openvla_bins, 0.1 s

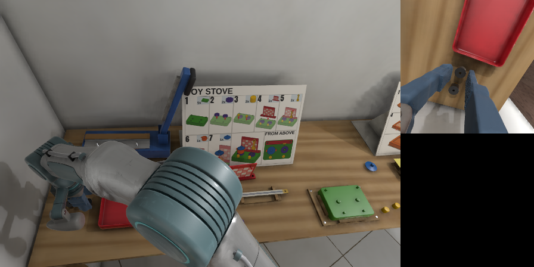R -338 210 702, -10 63 77, 17 78 -61, 31. Base. Camera 752, 9 -62 -78

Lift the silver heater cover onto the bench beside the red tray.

129 121 120 129 130 134 81 128 128 128
